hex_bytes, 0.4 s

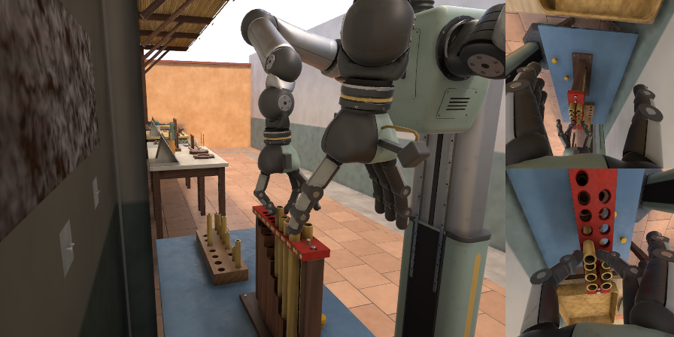R 62 235 719, 5 100 1, 95 -5 31, 15, tips 0 -18 145, 23 83 143, 0 15 147, -23 82 143. L 127 151 425, -4 99 16, -95 1 -30, 126, tips 0 76 145, 23 -74 147, 0 -74 147, -23 -74 147. Base. Camera 567, 0 20 98, 100 0 0

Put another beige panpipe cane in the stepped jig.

8007EE8C4800800800FF0800800800800800800800800800800800800800800800800800800000800800800800800800800800800800800800800800800
